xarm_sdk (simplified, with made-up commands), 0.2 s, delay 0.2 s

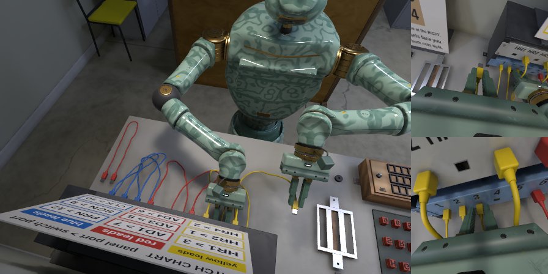R 711 -94 61, 76 1 -65, 0 -100 -1, 21. L 636 90 185, 72 -1 -70, -1 -100 0, 14. Base. Camera 902 -82 805, -55 -14 -82, -23 97 -2
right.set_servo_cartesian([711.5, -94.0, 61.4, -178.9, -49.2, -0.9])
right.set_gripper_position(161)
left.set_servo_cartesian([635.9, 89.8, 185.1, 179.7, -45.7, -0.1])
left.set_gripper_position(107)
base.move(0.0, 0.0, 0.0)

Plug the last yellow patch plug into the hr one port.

right.set_servo_cartesian([713.2, -96.0, 62.0, -178.1, -49.7, -2.1])
right.set_gripper_position(0)
left.set_servo_cartesian([636.0, 89.8, 185.1, 179.7, -45.7, -0.1])
left.set_gripper_position(1)
